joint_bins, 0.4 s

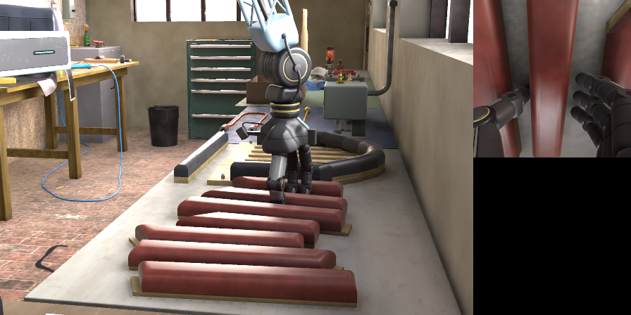R joints -22 57 11 103 -21 21 -45, 618 339 29, 0 4 -100, -5 100 4, 66, tips 0 -46 176, 30 43 178, 0 43 178, -30 43 178. Torso joints 724. Camera 1007 -845 394, -38 90 -22, 92 39 0

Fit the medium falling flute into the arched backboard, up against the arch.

128 128 128 128 128 128 128 83 128 133 128 128 124 128 128 124 128 128 124 128 128
